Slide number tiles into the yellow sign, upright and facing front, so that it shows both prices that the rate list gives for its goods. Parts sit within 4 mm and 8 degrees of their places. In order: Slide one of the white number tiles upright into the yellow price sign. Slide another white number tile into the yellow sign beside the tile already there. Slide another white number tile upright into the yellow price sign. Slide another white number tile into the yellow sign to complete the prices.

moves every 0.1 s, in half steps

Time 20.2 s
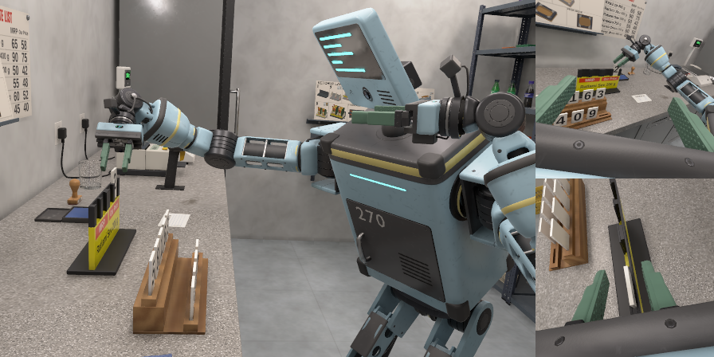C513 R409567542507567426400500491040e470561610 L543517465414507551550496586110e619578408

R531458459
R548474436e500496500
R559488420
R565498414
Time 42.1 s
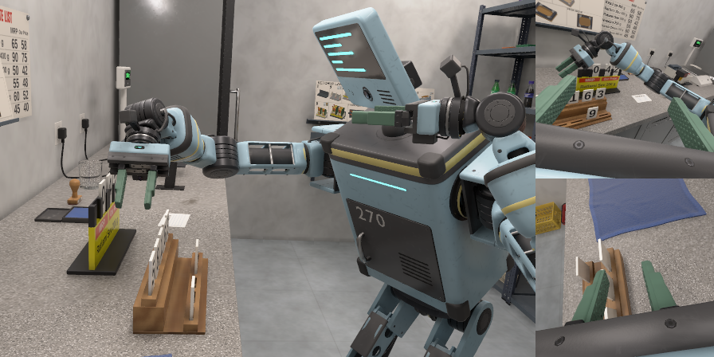C513 R442567459506566425400500491040e473559563 L543517465414507551550496586110e619578408

R553534416
R546534427
R536528441
R525520461
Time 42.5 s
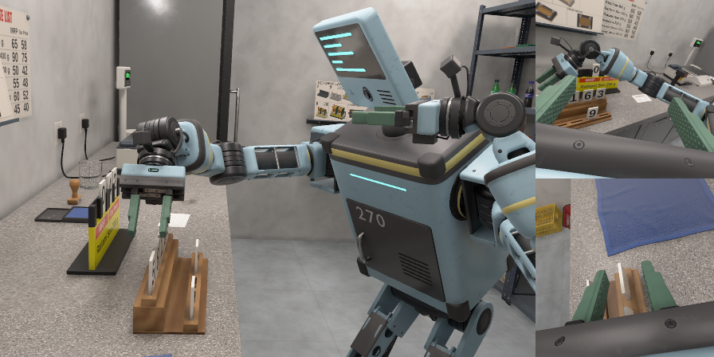C513 R452574443506566425400499491040e478561552 L543517465414507551550496586110e619578408

R515514478
R506506490
hold
hold
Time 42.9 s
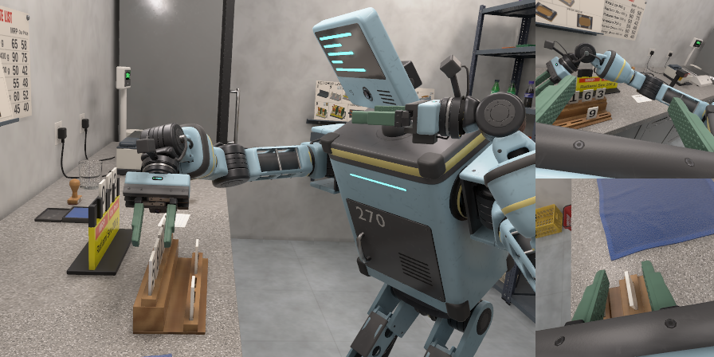C513 R454576440506566425400499491040e479561549 L543517465414507551550496586110e619578408

hold
hold
R500518502500500500492
R502538502500500500480
R500548502
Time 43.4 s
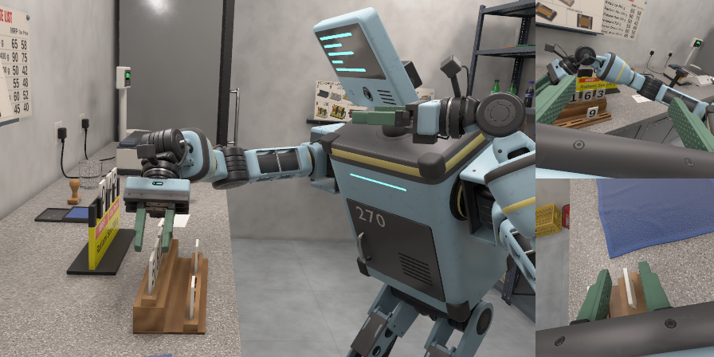C513 R454579440506566425400499491026e479563550 L543517465414507551550496586110e619578408

R500542500
R500528500
R502516500
R500506500
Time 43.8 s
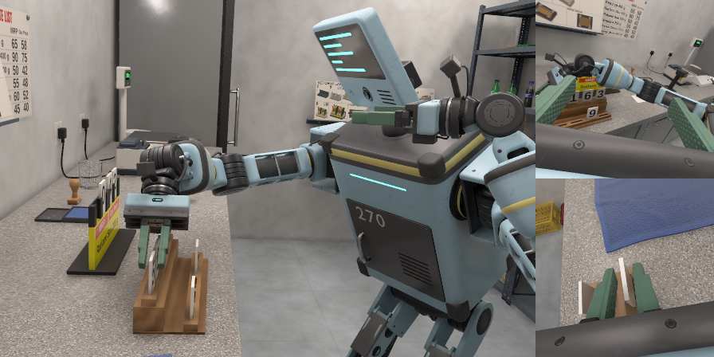C513 R454586440506566425400499491020e479567551 L543517465414507551550496586110e619578408

hold
hold
R500500500500500498480
hold
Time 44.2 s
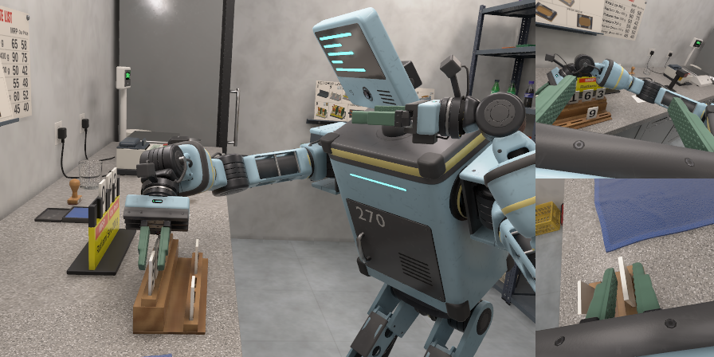C513 R454586440507566425400500491020e479567551 L543517465414507551550496586110e619578408

R500500500500500500500
hold
R500498500
R500486500
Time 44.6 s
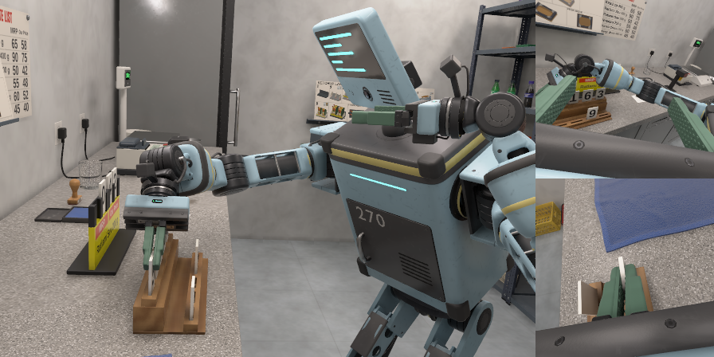C513 R454586440507566425400500491004e479567551 L543517465414507551550496586110e619578408

R500468502
R494444508
R487428518
R469420539
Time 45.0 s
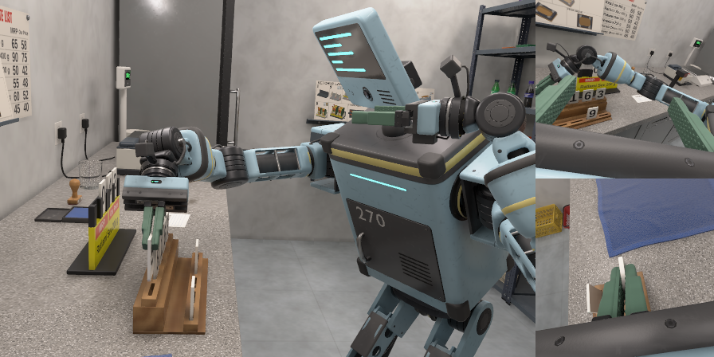C513 R453575442507566425400500491004e478561551 L543517465414507551550496586110e619578408

R456424557
R444434570
R440444576
R437456582
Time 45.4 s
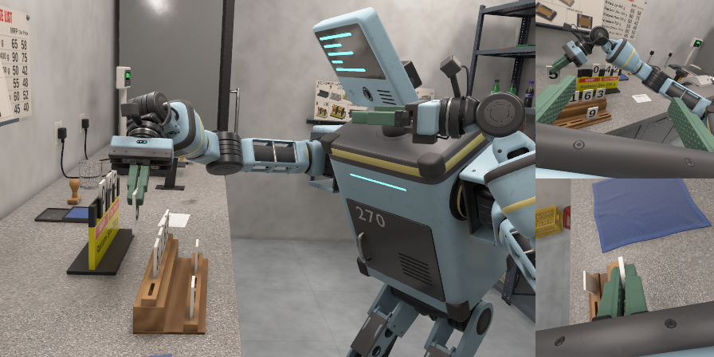C513 R444562454507566425400500491004e474554559 L543517465414507551550496586110e619578408

R435466584
R433476586
R431484586
R431494586
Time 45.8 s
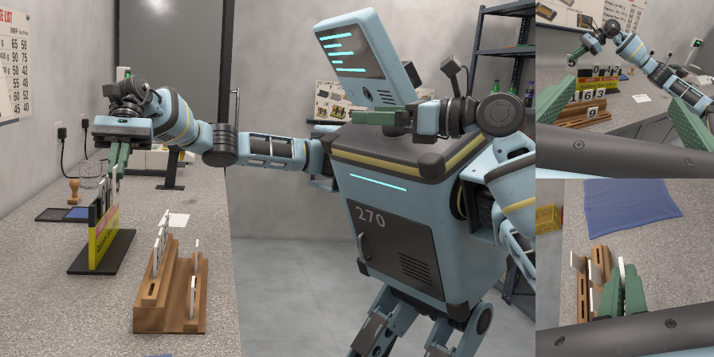C513 R428555475507566425400500491004e471551568 L543517465414507551550496586110e619578408

R433502584
R440510576
R450516562
R467520539
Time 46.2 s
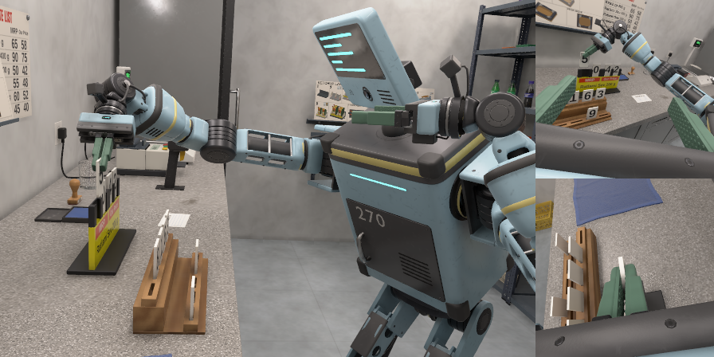C513 R415557492507566425400500491004e470549574 L543517465414507551550496586110e619578408

R483518521
R494510508
R498502502
hold
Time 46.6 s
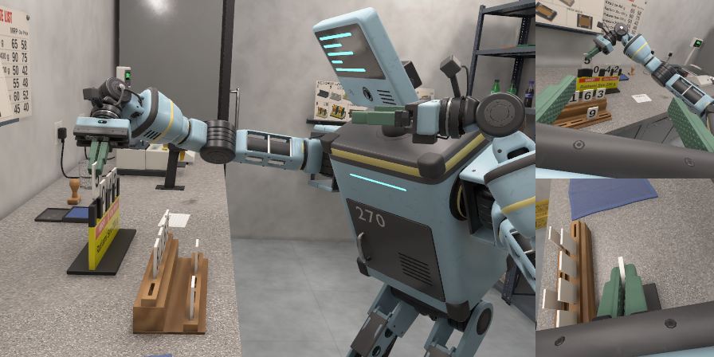C513 R413559495507566425400500491004e470550575 L543517465414507551550496586110e619578408

hold
R500502500
R500504500
R500506500
R500508500
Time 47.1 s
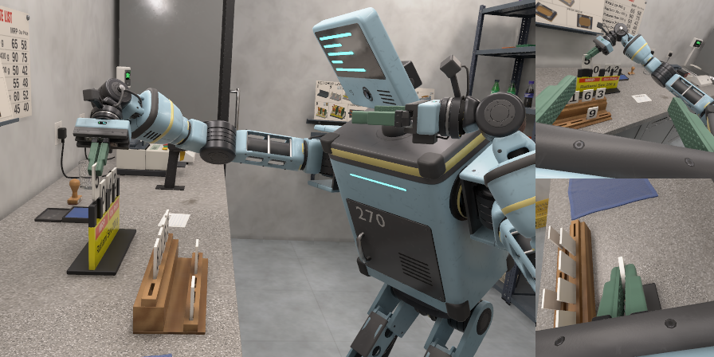C513 R413560495507566425400500491004e470551575 L543517465414507551550496586110e619578408

R500510500
R500512500
R500512500
R500510500
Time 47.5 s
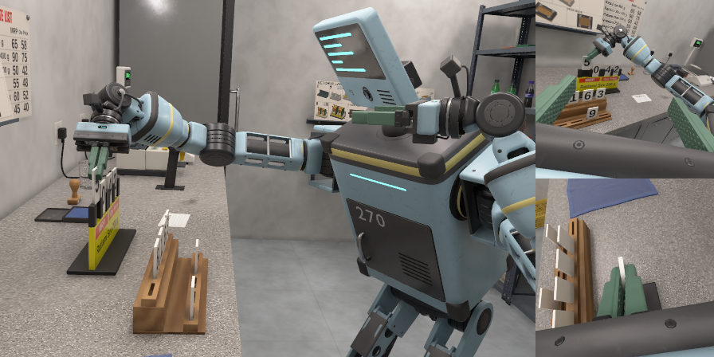C513 R413562495507566425400500491004e469552576 L543517465414507551550496586110e619578408

R500510500
R500510500
R500510500
R500510500
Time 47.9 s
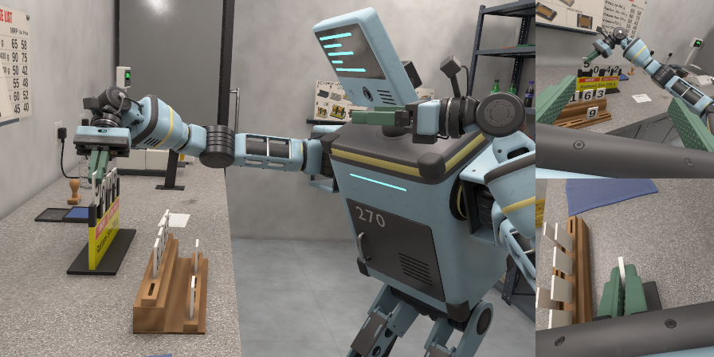C513 R413564495507566425400500491004e469554576 L543517465414507551550496586110e619578408

R500512500
R500512500
R500510500
R500510500
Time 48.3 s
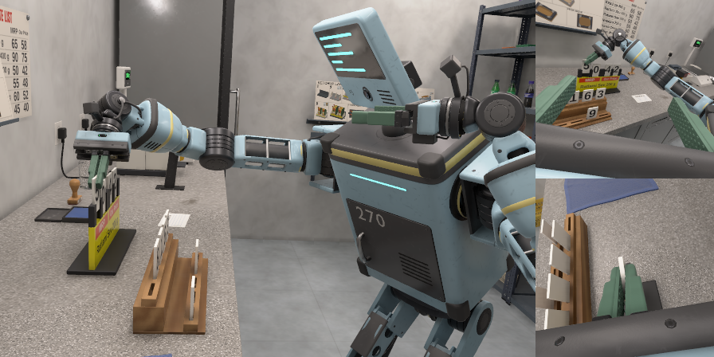C513 R413567495507566425400500491004e469555577 L543517465414507551550496586110e619578408

R500510500
R500510500
R500510500
R500512500
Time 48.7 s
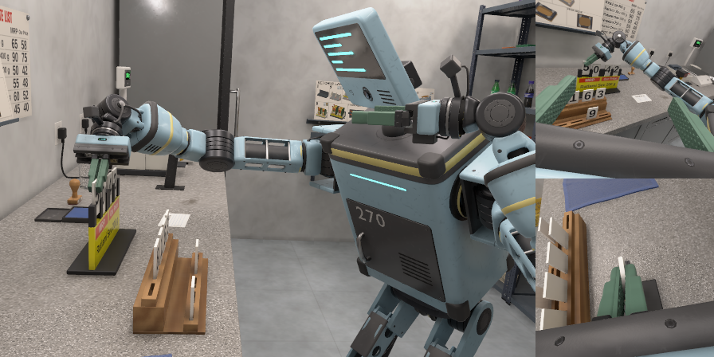C513 R413569495507566425400500491004e469557578 L543517465414507551550496586110e619578408

R500512500
R500510500
R500510500
R500510500
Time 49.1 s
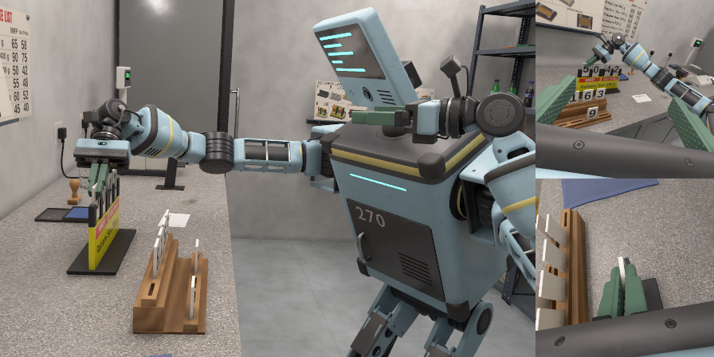C513 R413571495507566425400500491004e469558578 L543517465414507551550496586110e619578408

R500510500500500500516
R500506500
hold
hold
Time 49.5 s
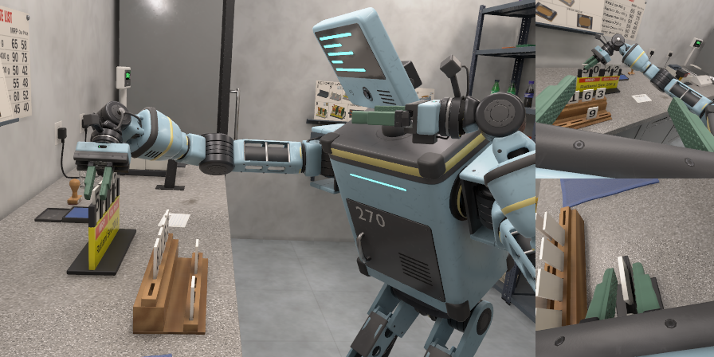C513 R413573495507566425400500491020e469559579 L543517465414507551550496586110e619578408

hold
hold
hold
hold
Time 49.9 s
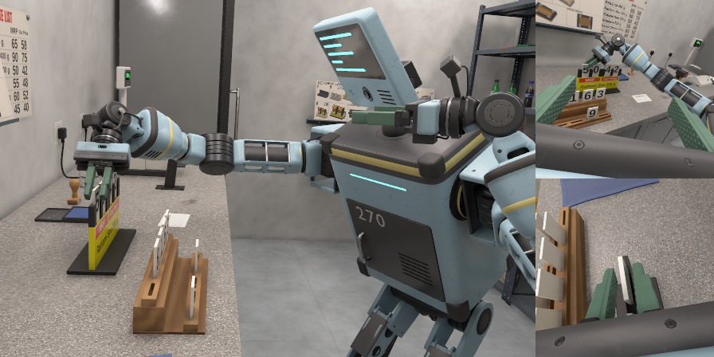C513 R413573495507566425400500491020e469559579 L543517465414507551550496586110e619578408

hold
R500486500500500500520
R500470502
R506448510500506500500
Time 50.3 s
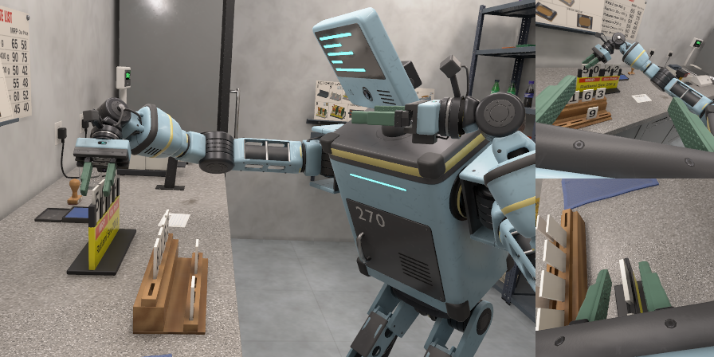C513 R413570495507566425400500491040e469557578 L543517465414507551550496586110e619578408

R511434520500514500500
R519434541500520500500
R530446559500524500500
R536458575498526500500
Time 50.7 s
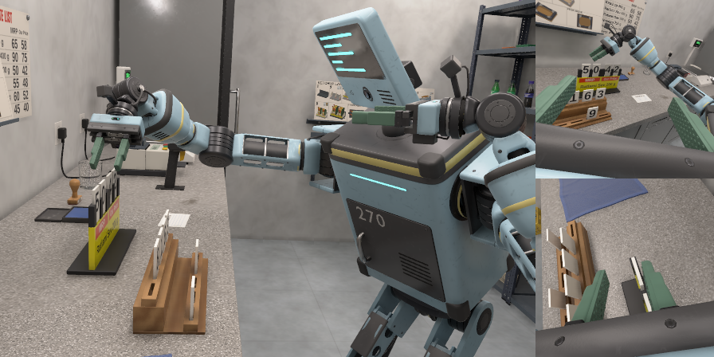C513 R417556503496566425400500505040e468556591 L543517465414507551550496586110e619578408

R545464585498528500500
R549470590498530500500
R551476592498530498500
R545482585500530498500
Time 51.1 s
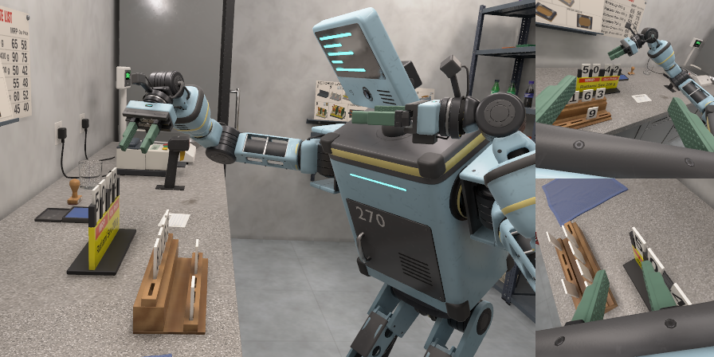C513 R427549522479565427404500527040e472557616 L543517465414507551550496586110e619578408

R538486575500530498500
R528492557500526500500
R517496535500518500500
R509498518500510500500
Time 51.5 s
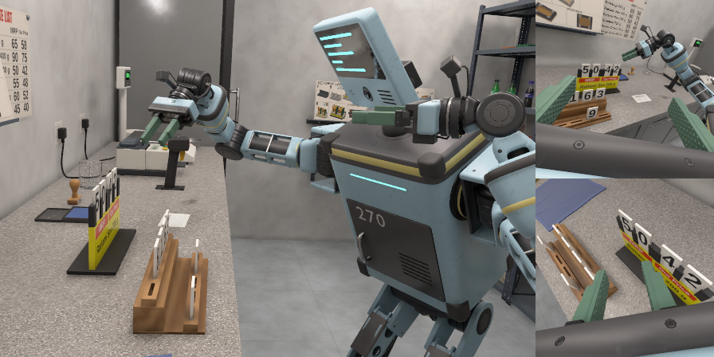C513 R433547534466564431410500544040e477557629 L543517465414507551550496586110e619578408

hold
hold
hold
hold
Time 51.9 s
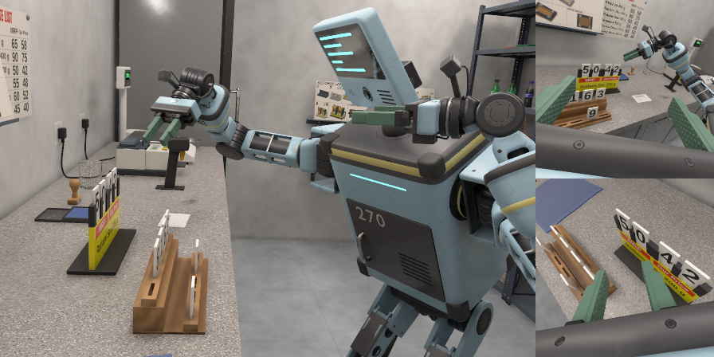C513 R434547535464564432412500547040e477556630 L543517465414507551550496586110e619578408

hold
hold
hold
hold
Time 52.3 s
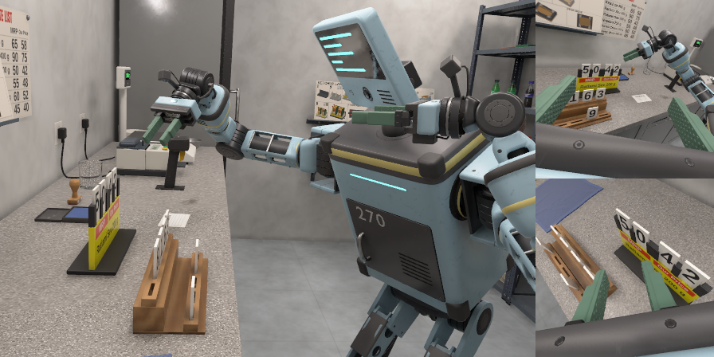C513 R434547535464564432411500547040e477556630 L543517465414507551550496586110e619578408

hold
hold
hold
hold
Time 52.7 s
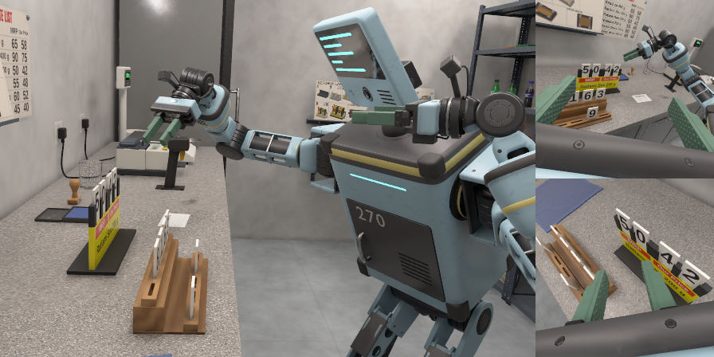C513 R434547535464564432411500546040e477556630 L543517465414507551550496586110e619578408

done
